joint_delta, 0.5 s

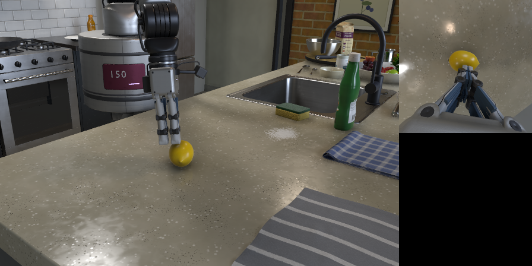R joints -11 66 63 3 42 109, 671 132 991, 15 6 -99, 97 -18 14, 0. Torso joints 230. Camera 1490 97 1310, -93 12 -35, 12 99 1

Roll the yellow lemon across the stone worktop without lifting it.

R513477522500502487500
